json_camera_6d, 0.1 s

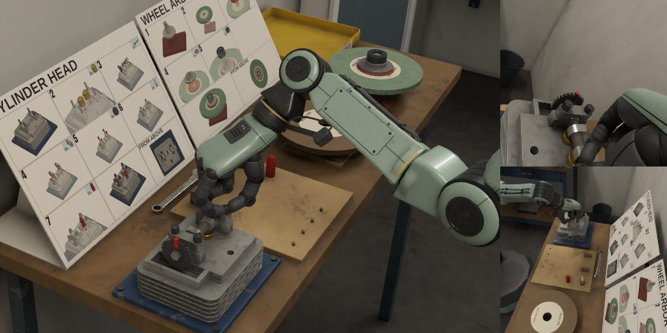R -43 76 1357, -12 85 52, -91 12 -41, 0, tips 20 41 128, 24 68 131, 8 53 77, -13 50 69. Camera 918, 5 -84 -55
{"arm": {"position": [-0.043, 0.076, 1.357], "rotation": [0.409, 0.515, -0.754, -0.905, 0.122, -0.407], "gripper": 0.000, "thumb": [0.020, 0.041, 0.128], "index": [0.024, 0.068, 0.131], "middle": [0.008, 0.053, 0.077], "ring": [-0.013, 0.050, 0.069]}}

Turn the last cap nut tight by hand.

{"arm": {"position": [-0.043, 0.076, 1.357], "rotation": [0.303, 0.532, -0.791, -0.945, 0.062, -0.320], "gripper": 0.000, "thumb": [0.024, 0.061, 0.117], "index": [0.029, 0.048, 0.118], "middle": [0.008, 0.053, 0.076], "ring": [-0.013, 0.051, 0.067]}}
